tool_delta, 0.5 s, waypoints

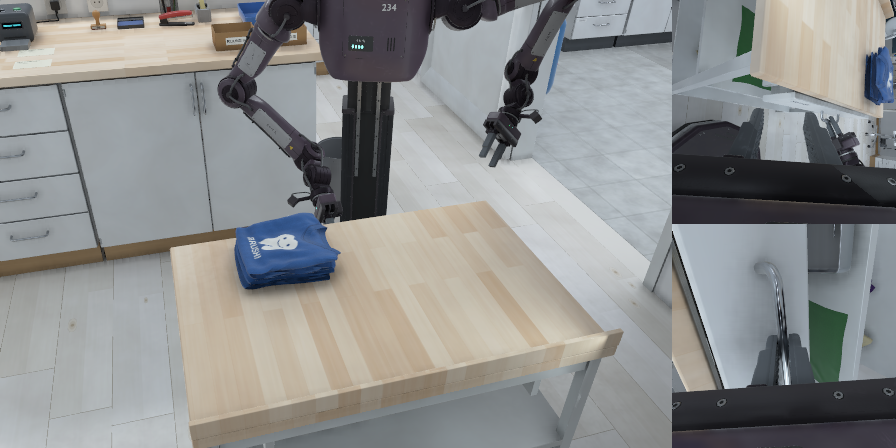R 9 1009 1391, 24 50 -83, -14 87 48, 10. L 441 827 1545, -45 61 -65, -68 -71 -19, 40. Base. Camera 1713, 1 56 83, 100 -2 0

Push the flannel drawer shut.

R500493510501500500490 L500500500 B500500500
